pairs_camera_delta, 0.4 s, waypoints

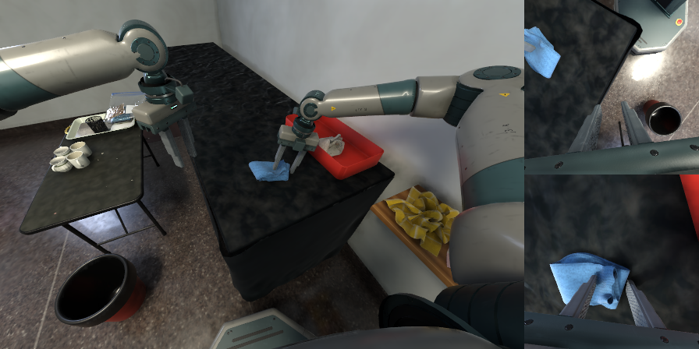R 83 -26 723, -25 67 70, 97 19 17, 58. L -212 -49 523, 0 69 72, -46 64 -62, 39. Base. Head -14 46. Camera 524, 0 -69 -72

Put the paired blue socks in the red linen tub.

R: position x=+0 y=+1 z=+2 rotation rx=+0.1 ry=+0.0 rz=+0.0 grip=-15 | L: position x=+0 y=+0 z=+0 rotation rx=+0.0 ry=+0.0 rz=+0.3 | base forward=+0 left=+0 turn_left=+0.0
